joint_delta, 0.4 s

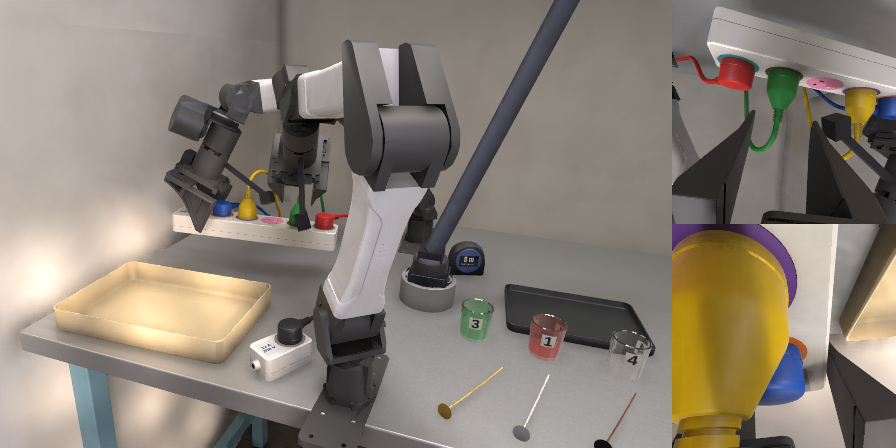R joints 43 40 57 58 102 28, 442 33 98, 44 13 -89, -22 98 3, 62. L joints 50 -22 123 31 76 -17, 249 30 170, 29 -71 -64, 95 32 7, 51. Camera -68 803 424, 28 -90 -34, -95 -31 4

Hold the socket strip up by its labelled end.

R500500500500500500490 L523575518418523525500
